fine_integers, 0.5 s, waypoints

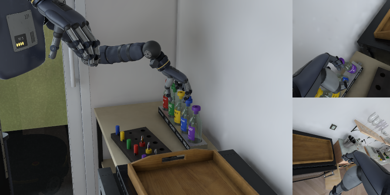R 456 -255 566, 0 0 -100, 100 0 0, 96, tips 15 -12 123, 21 106 124, 4 106 125, -13 107 122, -28 104 102. L 515 411 224, 0 1 -100, -97 -24 -1, 38, tips 15 -20 124, 24 -73 126, 6 -73 125, -10 -41 63, -22 -40 58. Base. Camera 939 -1048 819, -33 87 -36, 93 36 0
45581,-25526,56561,-22215,-22213,1,9600,1495,-1203,12307,2111,10564,12424,395,10632,12533,-1254,10667,12163,-2815,10435,10223,51534,41055,22428,-24665,19336,6,3782,1506,-2023,12397,2373,-7306,12552,643,-7303,12523,-1037,-4094,6349,-2206,-3986,5801,0,0,0

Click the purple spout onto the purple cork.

45591,-25548,56539,-22214,-22211,-8,9600,1492,-1200,12307,2112,10562,12425,393,10631,12533,-1256,10666,12164,-2816,10434,10224,48243,25838,9551,-25679,18025,-1,3791,1507,-2037,12479,2372,-7302,12554,641,-7303,12519,-1034,-3986,6571,-2155,-3885,5965,2,2,-3
